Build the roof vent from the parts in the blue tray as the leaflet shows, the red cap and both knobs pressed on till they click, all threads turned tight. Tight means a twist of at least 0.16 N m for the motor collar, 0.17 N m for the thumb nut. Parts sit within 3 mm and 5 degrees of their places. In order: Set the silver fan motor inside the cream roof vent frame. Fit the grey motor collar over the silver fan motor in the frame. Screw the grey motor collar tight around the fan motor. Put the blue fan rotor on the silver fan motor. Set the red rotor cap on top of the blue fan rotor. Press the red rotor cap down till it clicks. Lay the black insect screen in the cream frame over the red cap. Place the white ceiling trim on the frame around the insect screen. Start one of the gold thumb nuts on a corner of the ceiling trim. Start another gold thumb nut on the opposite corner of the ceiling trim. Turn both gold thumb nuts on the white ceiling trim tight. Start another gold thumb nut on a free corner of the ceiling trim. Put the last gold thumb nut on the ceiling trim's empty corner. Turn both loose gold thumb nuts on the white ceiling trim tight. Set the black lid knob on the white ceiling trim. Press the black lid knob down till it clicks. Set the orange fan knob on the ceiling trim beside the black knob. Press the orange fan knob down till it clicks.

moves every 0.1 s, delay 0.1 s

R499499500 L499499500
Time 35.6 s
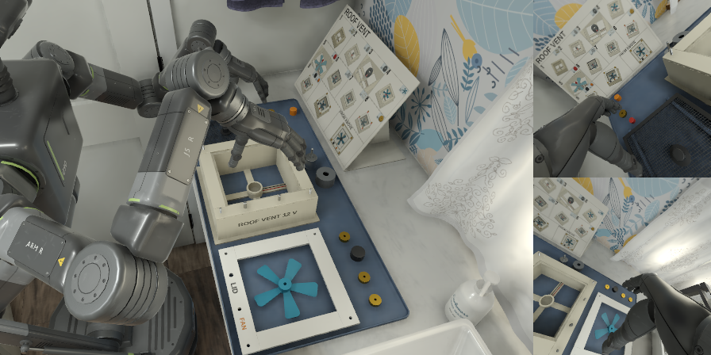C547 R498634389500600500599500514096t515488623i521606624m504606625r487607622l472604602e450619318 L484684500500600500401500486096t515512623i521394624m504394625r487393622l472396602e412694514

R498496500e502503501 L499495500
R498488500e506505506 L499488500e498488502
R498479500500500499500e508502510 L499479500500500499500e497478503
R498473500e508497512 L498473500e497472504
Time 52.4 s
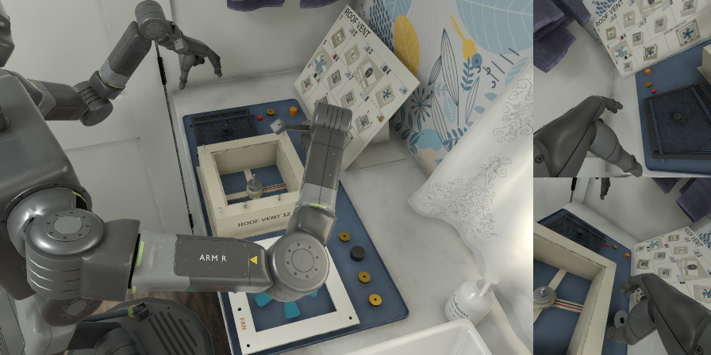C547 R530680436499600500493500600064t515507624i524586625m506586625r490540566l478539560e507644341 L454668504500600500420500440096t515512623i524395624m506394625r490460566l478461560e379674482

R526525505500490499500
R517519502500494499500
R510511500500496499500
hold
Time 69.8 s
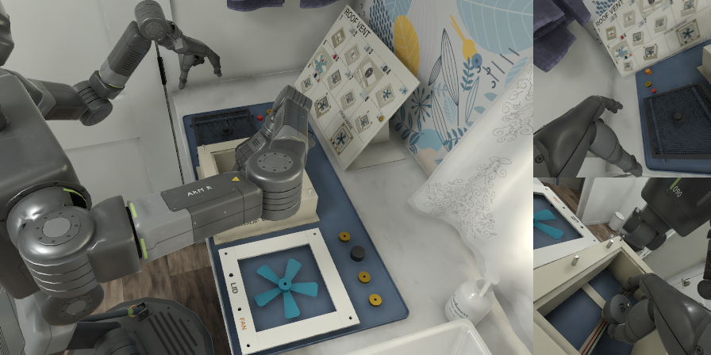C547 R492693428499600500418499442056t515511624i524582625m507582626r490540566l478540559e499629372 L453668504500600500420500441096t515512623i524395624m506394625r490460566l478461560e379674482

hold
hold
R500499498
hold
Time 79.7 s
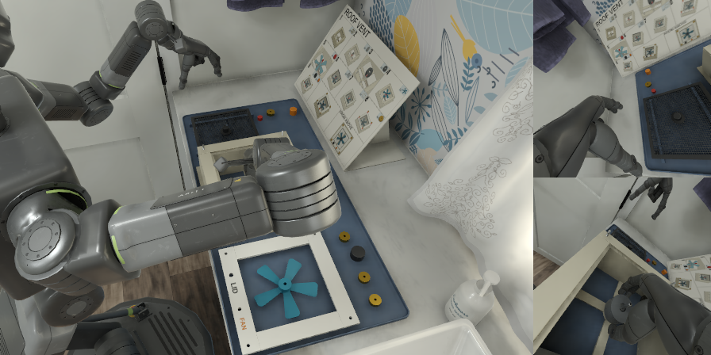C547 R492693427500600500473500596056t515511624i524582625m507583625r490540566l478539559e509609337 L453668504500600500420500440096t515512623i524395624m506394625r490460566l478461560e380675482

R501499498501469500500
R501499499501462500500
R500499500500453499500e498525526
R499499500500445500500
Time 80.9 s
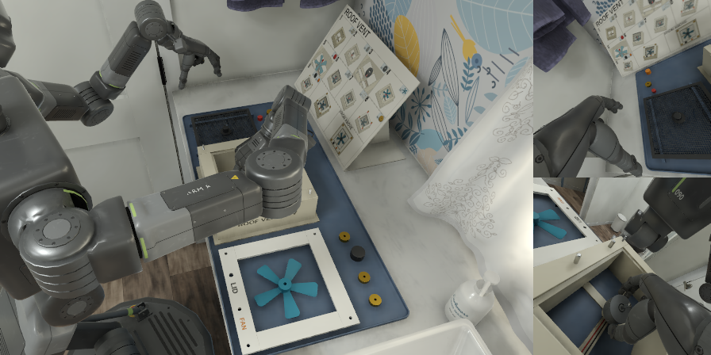C547 R492693428499600500417499444056t515511624i524582625m507583625r490540566l478539559e499628372 L453668504500600500420500440096t515512623i524395624m506394625r490460566l478461560e380675482

R501499498
hold
hold
hold
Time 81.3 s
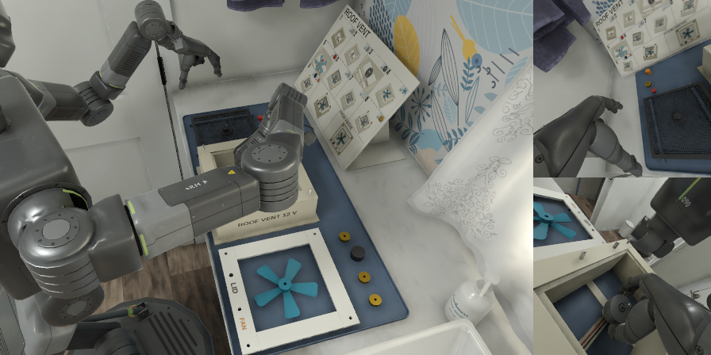C547 R492693428500600500419500442056t515511624i524582625m507583625r490540566l478539559e499628372 L453668504500600500420500441096t515512623i524395624m506394625r490460566l478461560e380675482

Rt500505500i500495500m500495500
hold
Rt500505500i500495500m500495500
Rt500504500i500495500m500495500
Rt500499500i500495500m500495500
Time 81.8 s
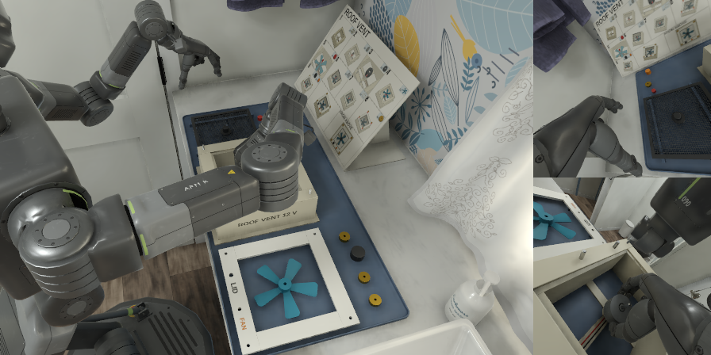C547 R492693428500600500419500442046t515515624i524576625m507576626r490540566l478539559e499628372 L453668504500600500420500440096t515512623i524395624m506394625r490460566l478461560e380675482

Rt500502500i500499500m500499500
Rt501510499i499496500m500496499r500500498l501500499
Rt501518497i499493499m500493498r500500497l501500497
Rt501519496i499491498m500492497r500500497
Rt501520496i499489498m499489497r500500497l501500497
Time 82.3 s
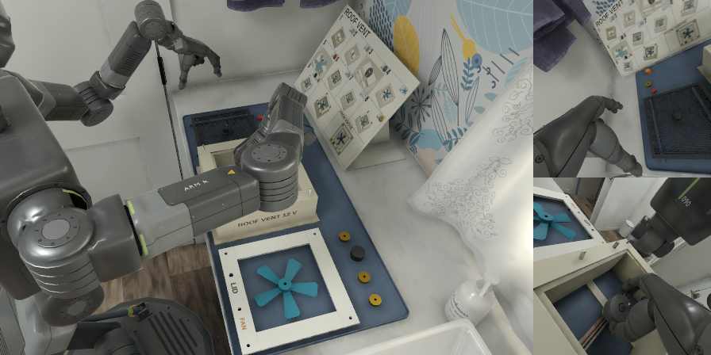C547 R492693428500600500419500442044t515518624i524576625m507576625r490540563l479539557e499628372 L453668504500600500420500440096t515512623i524395624m506394625r490460566l478461560e380675482

Rr500500497
Rr500500497l500500498
Rr500500497l500500498
hold
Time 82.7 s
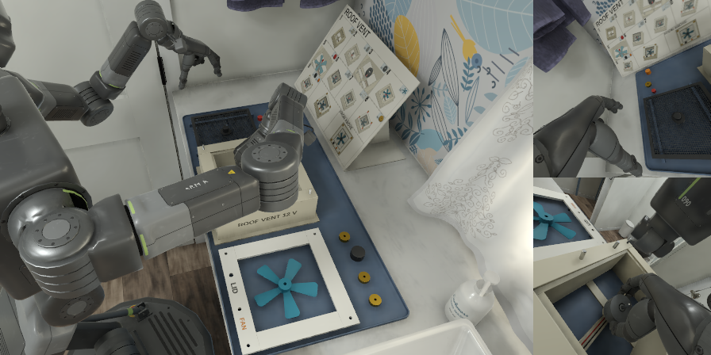C547 R492693428500600500419500442043t515518624i524576625m506575625r490540560l479539554e499628372 L453668504500600500420500440096t515512623i524395624m506394625r490460566l478461560e380675482

R500499498500507500500r500501497l500501498
R500499498500521500500
R500499498501536500500e514501473
R500499498501547500500t503519496r499501499l500501499
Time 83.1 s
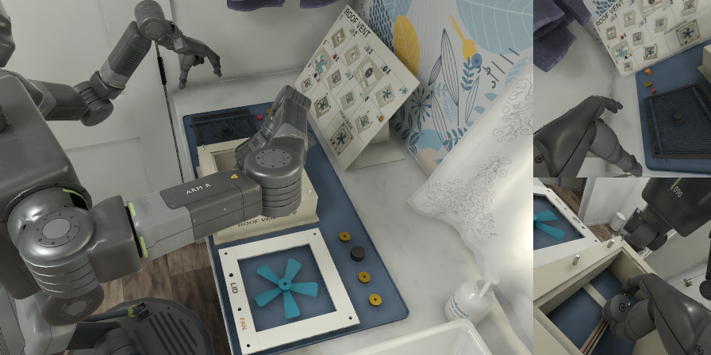C547 R492693428500600500406500465043t514518624i524576625m506575625r491541557l479540552e502629366 L453668504500600500420500440096t515512623i524395624m506394625r490460566l478461560e380675482

R500499498500554500500e518499453
R500500498500557500500
R500499498500558500500r500501499l500501499e513493447
R500499498501558500500
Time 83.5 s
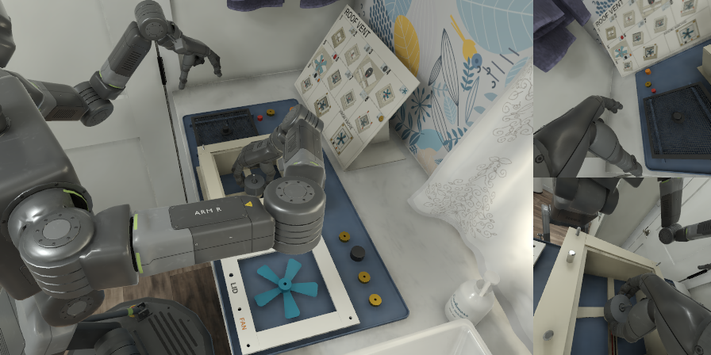C547 R492694427500600499409501541043t514518624i524576625m506575625r490542556l478541551e509628347 L453668504500600500420500440096t515512623i524395624m506394625r490460566l478461560e380675482

R500499498501554500500e505480460
R499499498501545500500
R499500499500537500500e500468489
R499500499500534499500
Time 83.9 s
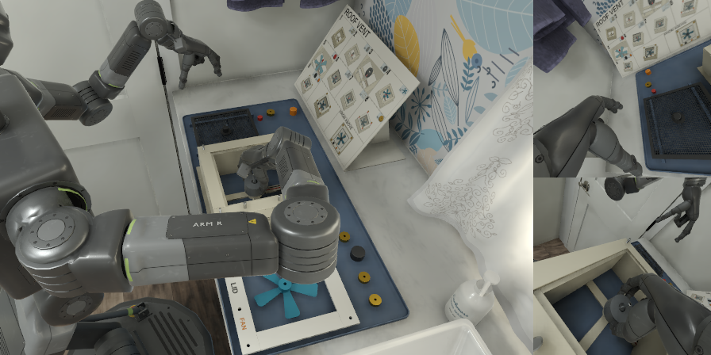C547 R492694427499600500454500589043t515518624i524576625m506575625r490542556l478542551e510618335 L454668504500600500420500441096t515512623i524395624m506394625r490460566l478461560e379674482

R499499499500529499500e495459507
R499499499500524500500
R499500498500521500500e495477508
R498500498500521500500e499496501
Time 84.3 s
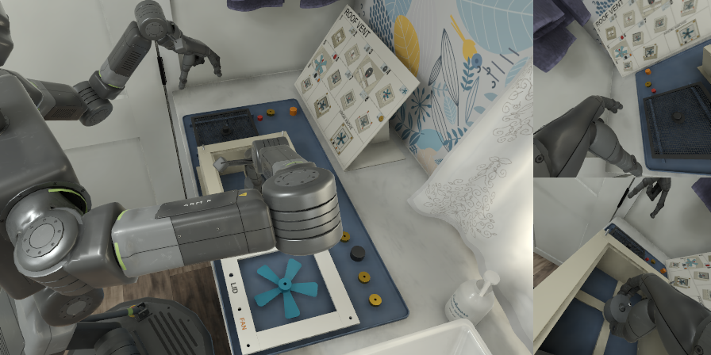C547 R492694427500600500488500599043t515518624i524576625m506575625r490542556l478542551e508604338 L453668504500600500420500440096t515512623i524395624m506394625r490460566l478461560e379674482

R498500498500522500500e504517491
R498500499499529501500e507537488
R499500499499541500500e506548493
R499500499500551500500e503538510
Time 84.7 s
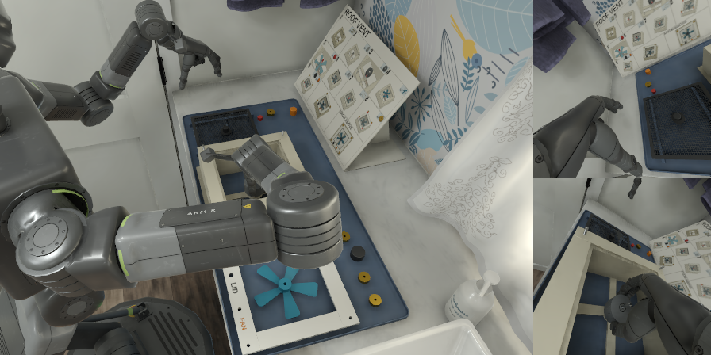C547 R492694427500600499529501596043t514518624i524576625m506575625r490542556l478542551e510616335 L454668503500600500420500441096t515512623i524395624m506394625r490460566l478461560e380675482

R499499499500556500500
R499499499500558500500e495513543
R499500499500559499500
R499499500499559499500e487509555
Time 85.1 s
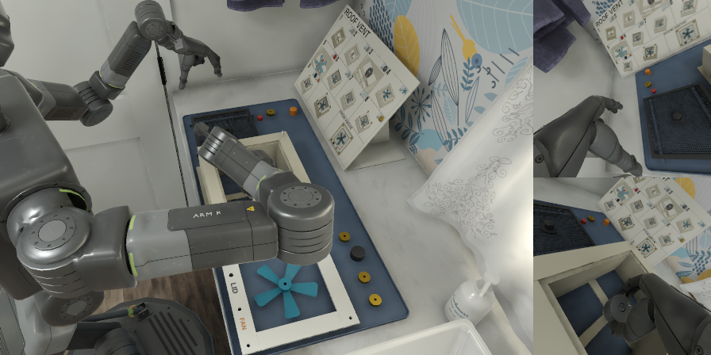C547 R492694427500600501588500547043t515517624i524576625m506575625r490542556l478542551e509624349 L453668504500600500420500440096t515512623i524395624m506394625r490460566l478461560e380675482

R499499500499559500500e485509551
R499499499499559501500e482505548
R499499499499559501500e482506541
R499499499498558500500e481496538
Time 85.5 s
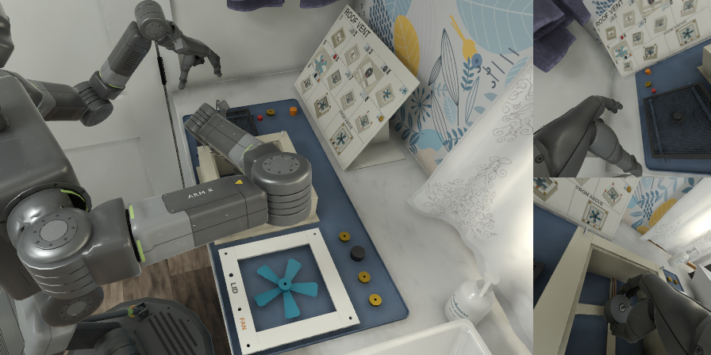C547 R492694427500600501595501468043t514517624i524575625m506575625r490542556l478542551e502626367 L453668504500600500420500441096t515512623i524395624m506394625r490460566l478461560e380674482

R499500499498558500500e480485536
R499499499499550501500e482479530
R499499499500535501500e488485518
R499499499500521501500e493491509
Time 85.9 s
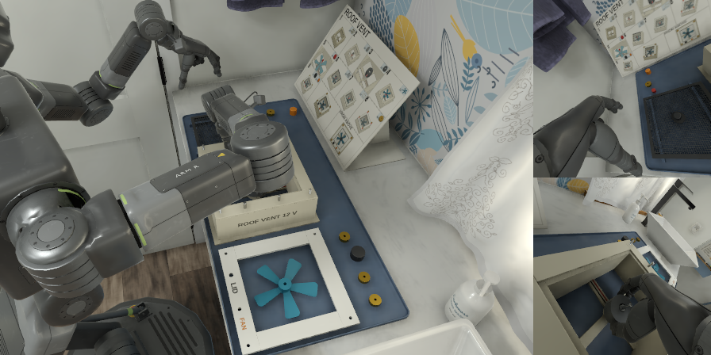C547 R492694427501600500554500416043t514517624i524575625m506575625r490542556l478542551e495620378 L453668504500600500420500440096t515512623i524395624m506394625r490460566l478461560e380674482

R496500499499514502500e486475516 Le500500500
R498499499500514501500e477457522
R499498500500514500500e477463519
R500498500501510500500
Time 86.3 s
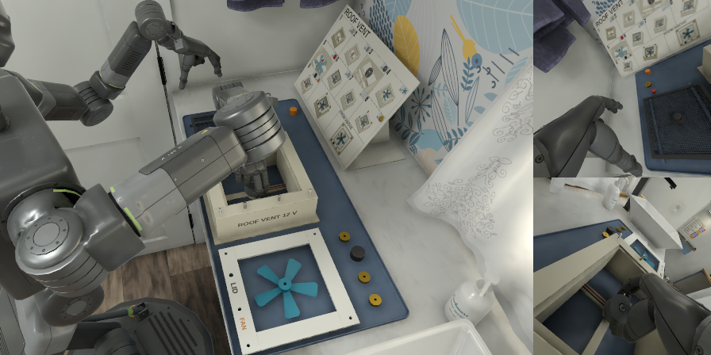C547 R492694427501600500536500407043t515517624i524576625m506575625r490542556l478542551e488607385 L453668504500600500420500441096t515512623i524395624m506394625r490460566l478461560e379674482

Re495495504
hold
hold
hold
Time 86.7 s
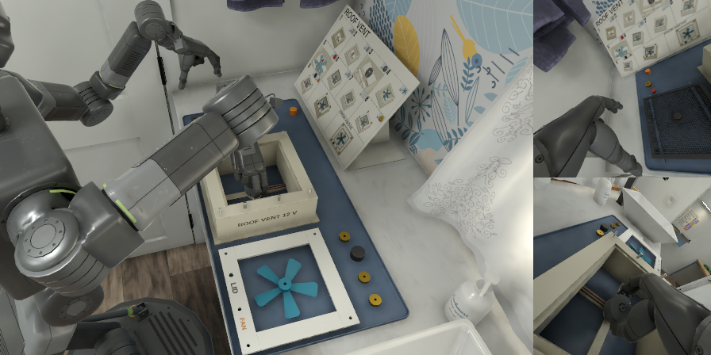C547 R492694427501600500533500406043t514518624i524576625m506575625r490542556l478542551e487605386 L453668504500600500420500440096t515512623i524395624m506394625r490460566l478461560e380675482

Rt502511499i499494499m501495499
Rt500501500i500499500m500499500
Rt500499500i500501500m500501500
Rt500499500i500501500m500501500
Rt500498500i500502500m500502500
Rt500497500i500502500m500502500
Rt500496500i500505500m500505500r500498502l500499501
Rt501497500i500503500r500498506l501498505
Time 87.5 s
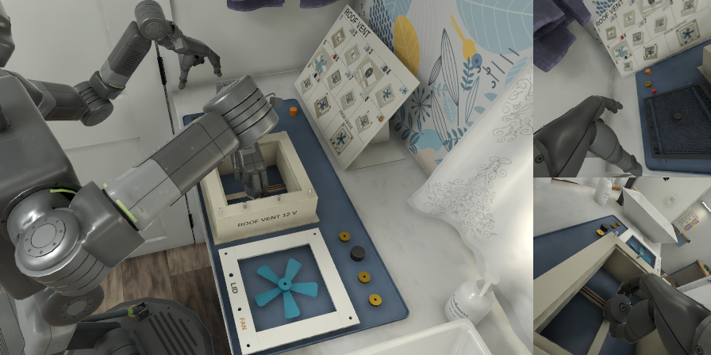C547 R492694428500600500533500406052t514513624i524580626m506580626r490542556l478542551e487606386 L453668504500600500420500440096t515512623i524395624m506394625r490460566l478461560e380675482

Rr500499506l500499504
Rr500500504l501498504
R499500498500493500500m501500500r500500502l501498503e503503498
R499500498500479500500r500500502l501499504e509506492
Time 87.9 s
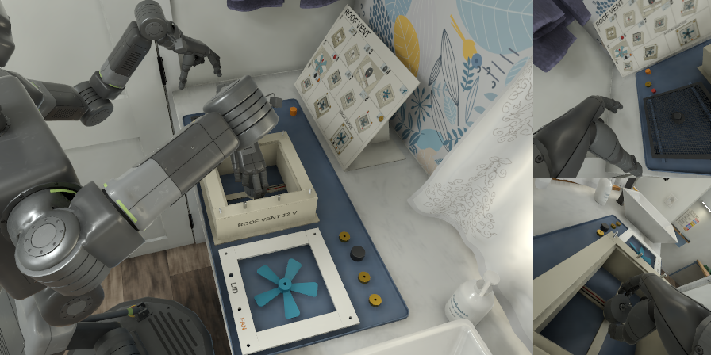C547 R492694428500600500536500407056t515512624i524582626m506583626r490540563l479539557e488606386 L453668504500600500420500440096t515512623i524395624m506394625r490460566l478461560e380675482

R499500498500464500500r500500502l500500502e514507486
R500499498500451500500r500500502l500500501e518505479
R500498498500444500500r500500502l500500501e522507472
R499499498500441500500e525509465
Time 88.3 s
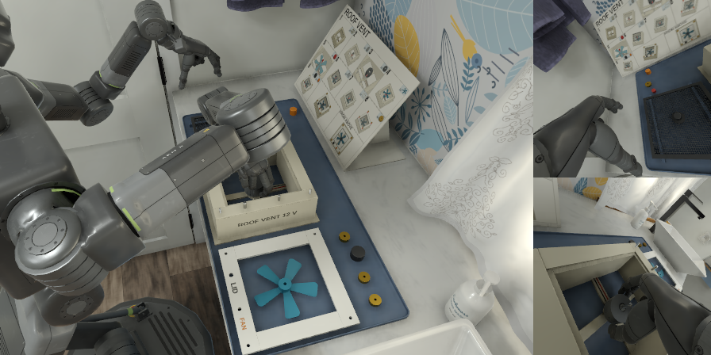C547 R492694427500600500584500446056t515511624i524582626m507583626r490540565l479539559e495608377 L453668504500600500420500441096t515512623i524395624m506394625r490460566l478461560e380675482

R500499499501441500500e525509460
R500499499501441500500
R500499499501441500500
R500499499500442500500e515488454
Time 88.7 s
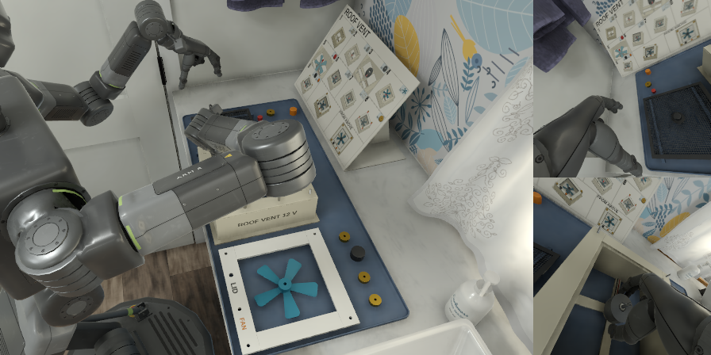C547 R492694427499600500597501526056t515511624i524582626m507583626r490540566l479539560e504609361 L453668504500600500420500441096t515512623i524395624m506394625r490460566l478461560e380675482

R500499499500441500500e512489453
R500499498501441500500e508487455
R501499498501444500500
R501499498501450500500e498479480
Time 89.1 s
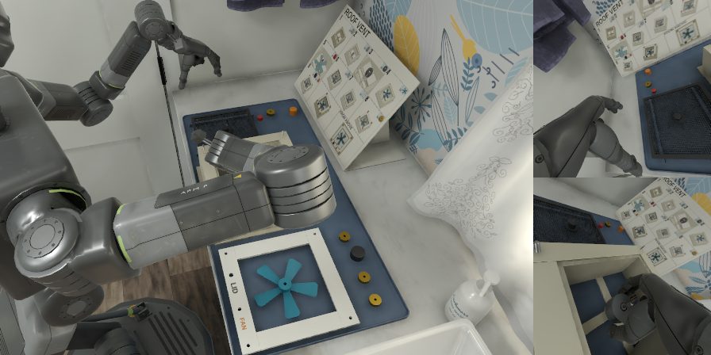C547 R491694427500600499546501589056t515511624i524582626m507583626r490540566l479539560e507604344 L453668504500600500420500440096t515512623i524395624m506394625r490460566l478461560e380675482

R501499499501455501500
R501498500501466501500
R502497501501480500500
R501498500500489499500e491485514
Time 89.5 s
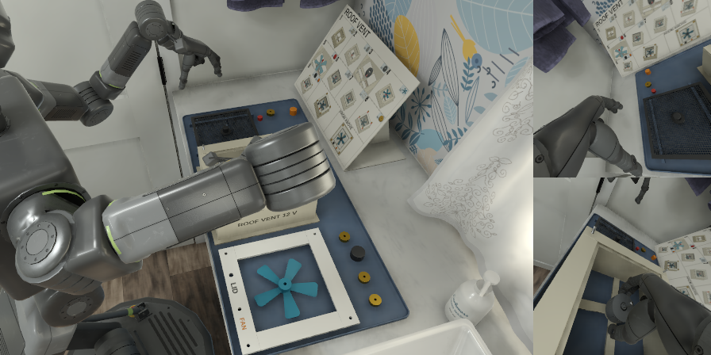C547 R492694427500600500499500600056t515511624i524582626m507583626r490540566l479539560e503591347 L454668504500600500420500440096t515512623i524395624m506394625r490460566l478461560e380675482

R500499499500492500500e497496506
R500499499500492500500e502504499
R500500500501491500500
R499500499500491500500
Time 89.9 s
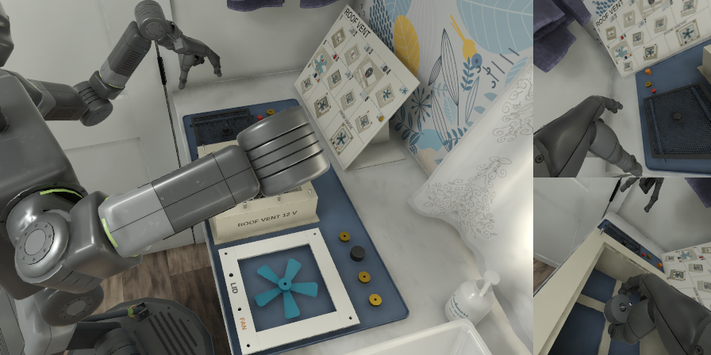C547 R492694427500600500487500599056t515511624i524582626m507583626r490540566l479539560e503593346 L453668504500600500420500441096t515512623i524395624m506394625r490460566l478461560e380674482

R500499498500491500500
R500498498500491500500
R500499499500491500500
R499499499500491500500e506523489
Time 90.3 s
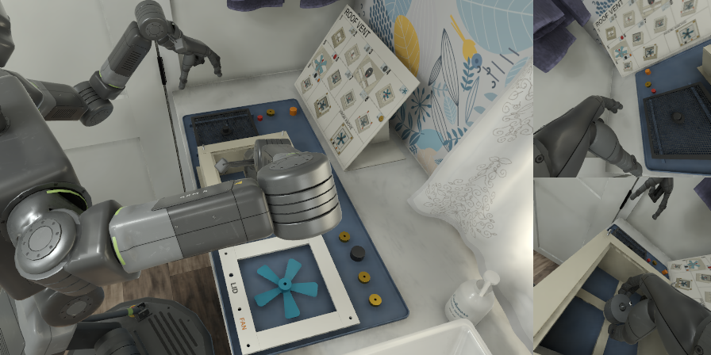C547 R492694427500600500475500597056t515511624i524582626m507583626r490540566l479539560e508604339 L454668504500600500420500440096t515512623i524395624m506394625r490460566l478461560e380674482

R499499500500491500500
R499499499501492500500e504521492
R499499499501489500500
R501500499500477499500
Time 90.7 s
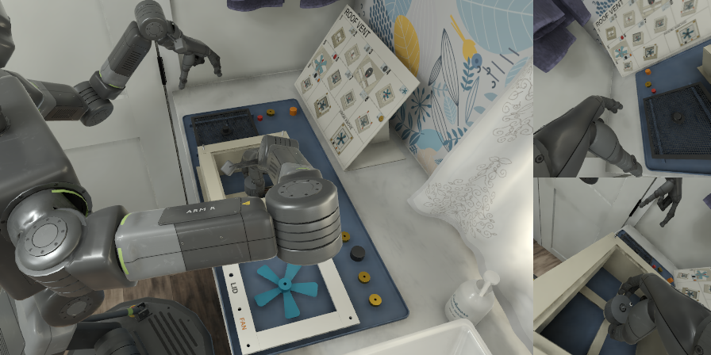C547 R492694427500600500462500593056t515511624i524582626m507583626r490540566l479539560e510613335 L453668504500600500420500441096t515512623i524395624m506394625r490460566l478461560e380674482

R500499499500464500500
R499499499500454500500
R499499500500447500500
R499499500500442500500e492516548
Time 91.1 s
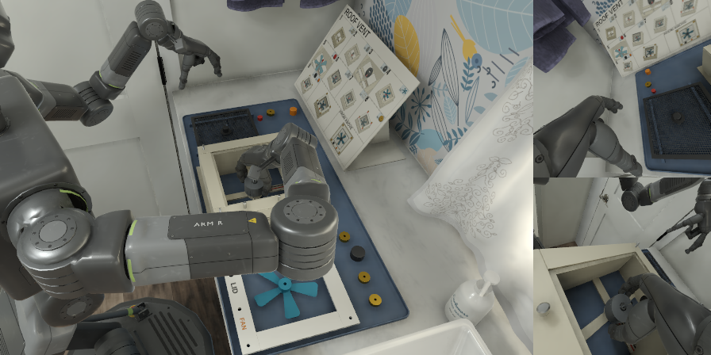C547 R492694427500600500417500555056t515511624i524582626m507583626r490540566l479539560e510626342 L454668503500600500420500440096t515512623i524395624m506394625r490460566l478461560e380675482

R499499500500441500500
R499499500500441500500e483503556
R499499499500440499500
R500498499500444499500
